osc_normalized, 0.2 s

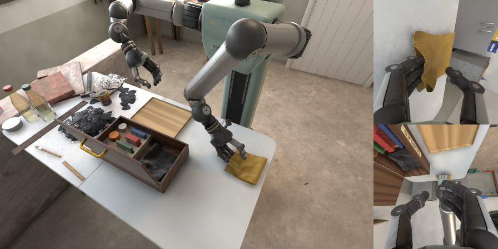R 467 -148 241, 8 75 -66, -100 4 -7, 26, tips 0 -23 145, 23 21 147, 0 21 147, -23 22 146. L 436 267 41, -7 73 -68, -7 67 74, 40, tips 0 30 145, 23 -28 146, 0 -28 147, -23 -28 146. Base. Camera 885 418 729, -49 -46 -74, -64 77 -4

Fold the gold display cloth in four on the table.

[0.000, 0.000, 0.000, 0.000, 0.000, 0.000, 0.57, 0.000, 0.000, 0.000, 0.000, 0.000, 0.000, 0.000, 0.000, 0.000, 0.000, 0.000, 0.000, -0.002, 0.012, 0.010, 0.000, 0.000, 0.000, 0.36, 0.000, 0.000, 0.000, 0.000, 0.000, 0.000, 0.000, 0.000, 0.000, 0.000, 0.000, 0.000, 0.000, 0.000, 0.000]
